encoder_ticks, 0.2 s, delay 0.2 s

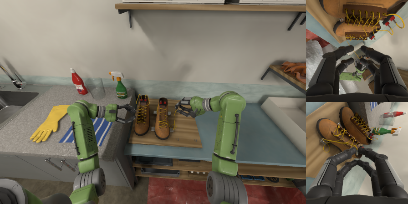R joints 12 -9 74 66 90 -122 -4, 585 -110 264, 46 64 -61, 33 51 79, 1, tips 19 -8 146, 18 9 147, -18 6 147, -18 -6 147. L joints 23 7 31 92 120 -136 -131, 546 154 230, 35 -83 -44, 83 4 56, 15, tips 19 15 146, 18 -15 146, -18 -15 147, -18 15 147. Torso joints 664. Base. Camera 116 14 719, 74 4 -67, 6 -100 1
2183,1944,2887,2799,3070,655,2003,1,19,-8,146,18,9,147,-18,6,147,-18,-6,147,2305,2127,2404,3095,3412,504,556,15,19,15,146,18,-15,146,-18,-15,147,-18,15,147,664,0,0,2048

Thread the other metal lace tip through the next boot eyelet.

2179,1968,2848,2836,3066,646,1828,0,19,-2,144,18,0,143,-18,-4,143,-18,4,143,2305,2127,2404,3095,3412,503,557,15,18,16,147,18,-15,146,-18,-14,147,-18,14,146,664,0,0,2048
